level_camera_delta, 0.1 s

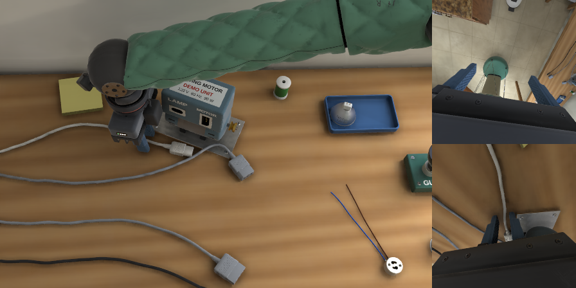R -69 940 508, 17 98 -4, 23 0 97, 23. L -97 392 -301, 0 100 0, -7 0 100, 110. Camera 954, 6 88 47, 100 -6 0

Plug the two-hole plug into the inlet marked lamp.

R500500500500500500500 L500500500
